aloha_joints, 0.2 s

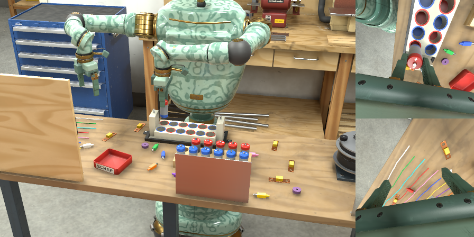R joints 119 89 -107 124 -125 115 -145, 349 -411 177, 0 0 -100, 62 78 0, 110. L joints 101 -5 -96 98 124 -99 42, 337 -100 139, -1 0 -100, 100 0 -1, 31. Torso joints 341. Base. Camera 1828 294 917, -85 -19 -49, -21 98 -1
[1.762, -0.085, -1.678, 1.705, 2.169, -1.735, 0.740, 0.28, 2.075, 1.551, -1.875, 2.165, -2.179, 2.005, -2.523, 1.00, 0.341, 0.000, 0.000, 0.000]

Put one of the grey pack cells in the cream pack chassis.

[1.733, -0.086, -1.697, 1.706, 2.127, -1.716, 0.737, 0.00, 2.076, 1.551, -1.874, 2.166, -2.180, 2.006, -2.522, 1.00, 0.341, 0.000, 0.000, 0.000]
